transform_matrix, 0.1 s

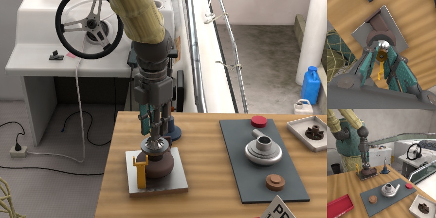R 571 -218 971, 1 0 -100, 43 -90 1, 22. Base. Camera 291 -1062 1597, 29 79 -54, 94 -34 0
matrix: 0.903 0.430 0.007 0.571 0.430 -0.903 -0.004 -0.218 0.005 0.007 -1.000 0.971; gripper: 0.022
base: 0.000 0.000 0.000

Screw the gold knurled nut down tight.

matrix: 0.908 0.418 0.007 0.571 0.418 -0.908 -0.004 -0.219 0.005 0.007 -1.000 0.970; gripper: 0.020
